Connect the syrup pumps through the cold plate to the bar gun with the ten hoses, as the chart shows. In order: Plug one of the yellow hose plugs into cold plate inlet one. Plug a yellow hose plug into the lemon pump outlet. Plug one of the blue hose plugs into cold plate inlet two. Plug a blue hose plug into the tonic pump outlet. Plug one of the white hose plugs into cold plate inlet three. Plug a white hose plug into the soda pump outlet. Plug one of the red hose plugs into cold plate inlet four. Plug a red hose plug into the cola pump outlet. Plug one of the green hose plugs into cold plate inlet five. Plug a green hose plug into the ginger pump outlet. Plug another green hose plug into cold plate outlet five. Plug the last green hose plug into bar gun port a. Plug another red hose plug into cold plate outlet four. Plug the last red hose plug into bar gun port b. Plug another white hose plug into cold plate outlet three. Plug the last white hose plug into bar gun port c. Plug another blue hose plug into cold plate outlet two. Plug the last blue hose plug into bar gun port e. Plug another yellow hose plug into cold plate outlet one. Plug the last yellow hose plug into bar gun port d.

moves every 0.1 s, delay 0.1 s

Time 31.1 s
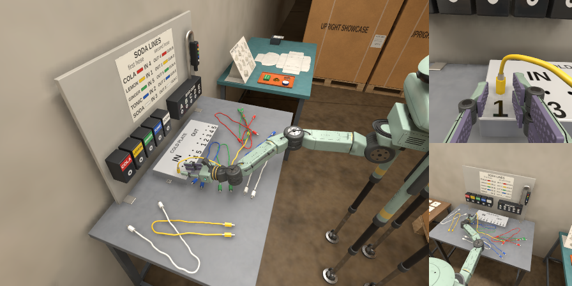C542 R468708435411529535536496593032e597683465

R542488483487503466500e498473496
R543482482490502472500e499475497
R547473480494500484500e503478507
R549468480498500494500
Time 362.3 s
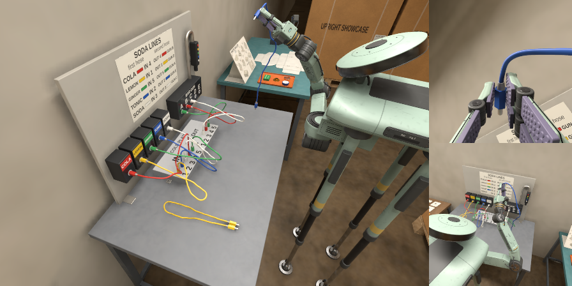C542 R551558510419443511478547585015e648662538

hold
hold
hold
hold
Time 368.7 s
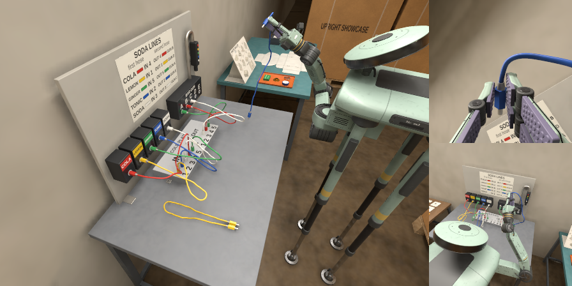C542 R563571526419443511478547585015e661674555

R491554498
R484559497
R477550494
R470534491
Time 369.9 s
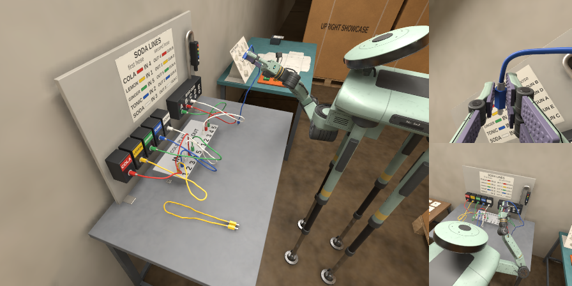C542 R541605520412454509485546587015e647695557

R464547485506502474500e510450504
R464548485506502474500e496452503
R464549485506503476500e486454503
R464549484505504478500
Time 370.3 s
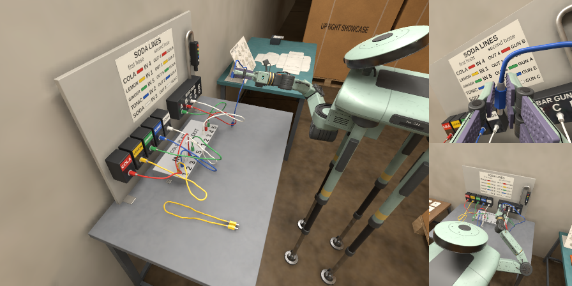C542 R526624514401487509503541591015e650677558

R466549483505505480500
R468549482506505483500
R471550481507506486500
R474550480507506489500
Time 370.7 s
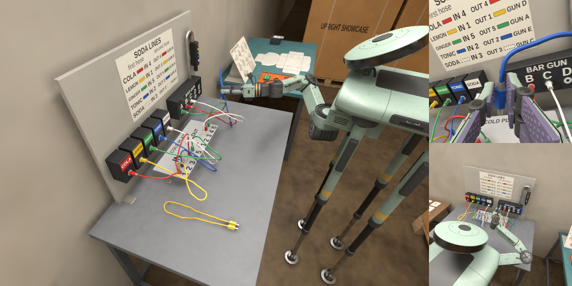C542 R511648505403514517521528594015e631659558

R476550478508506492500
R476552477509506494500
R477551478509506496500
R478551479510505498500
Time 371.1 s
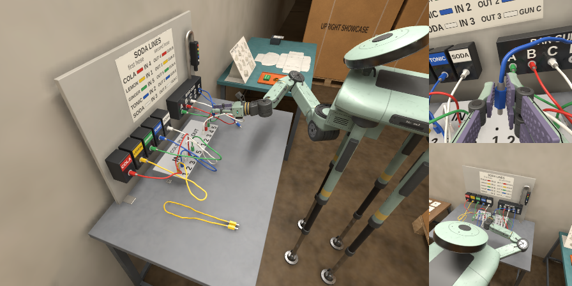C542 R502667497406520527530516594015e614655556

R481554480511504499500
R485556484510503500500
R487556494507502500500
R485549510503501500500
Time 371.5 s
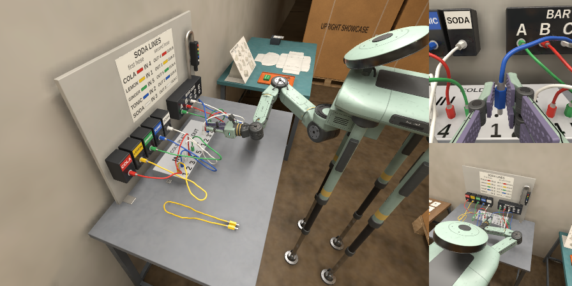C542 R493693490408516535536501593015e589663548

R481539522
R478521528e510504507
R480506526
R486499519
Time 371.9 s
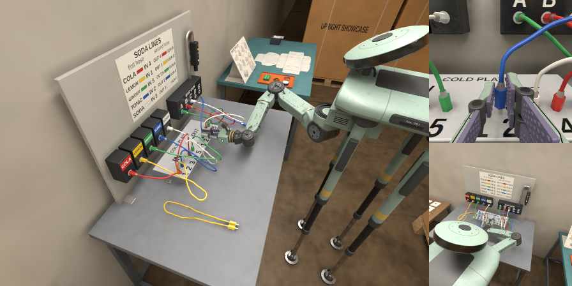C542 R485703500408515536536500593015e590667549

R492499511
R497499505
hold
hold
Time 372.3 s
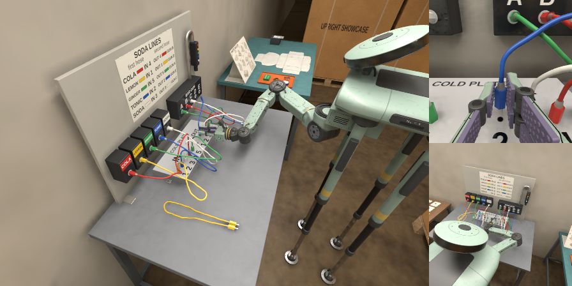C542 R483703503408516535536500593015e592667550

R500499500
hold
hold
R500499500
hold
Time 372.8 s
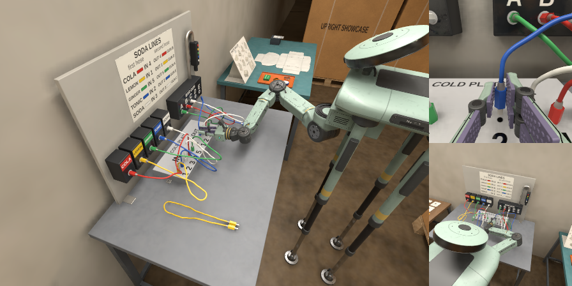C542 R483703503408516535536500593015e592666550

hold
hold
R501502499502500502500
R501504499504500505500
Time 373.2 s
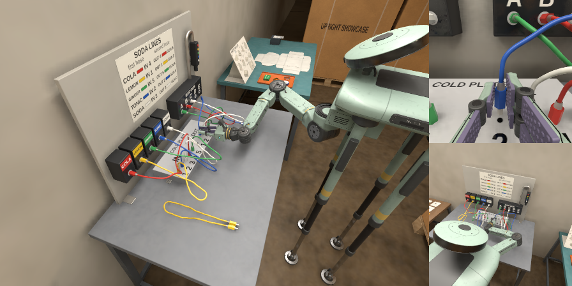C542 R483703503408515536536500593015e592667550

R502506498504500507500
R502505499504500506500
R501506499
R500506499501500501500
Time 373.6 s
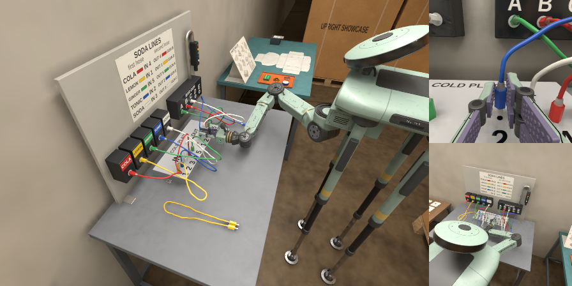C542 R484705503407506536536498593015e591670550

R500505499
R500505500
R500506500
R500507500
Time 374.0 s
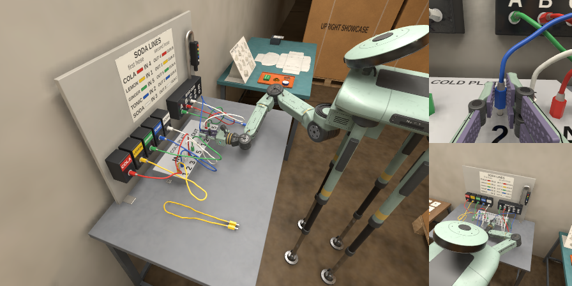C542 R484707503407505536536498593015e590672549

R500506500
R500505500
hold
R499503500500500499510
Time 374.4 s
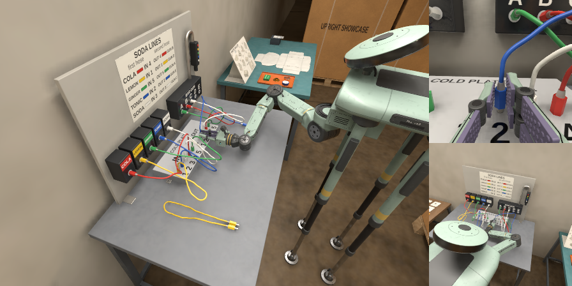C542 R484708503407504536536498593015e590673549

R499502500500500499509
hold
hold
R500499500499500499500
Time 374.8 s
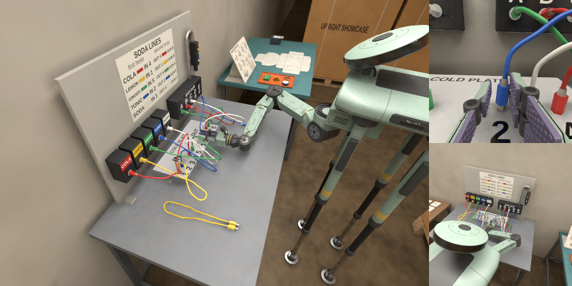C542 R483709503407505536536497593024e589673549

R498500501496500495500
R496500502494500491500
R497500501495500493500
R498501500
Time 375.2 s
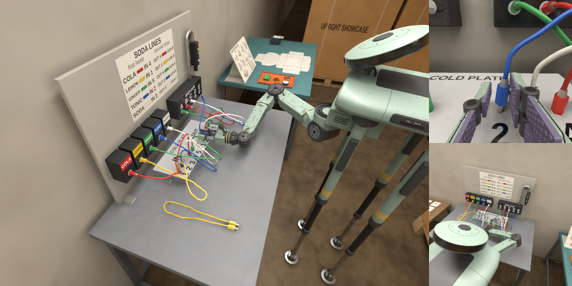C542 R483708503408514536536500593024e590671550

hold
R500502500500499500476
hold
hold
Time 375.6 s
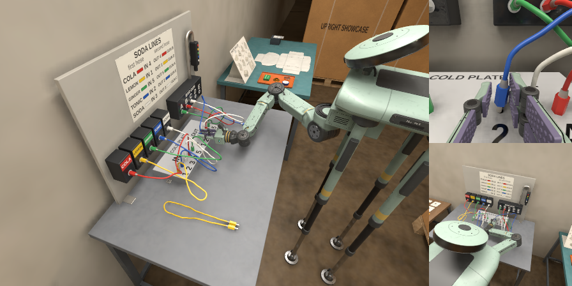C542 R482708504408515535536500593018e591670550

R500502498500500499500
hold
hold
hold
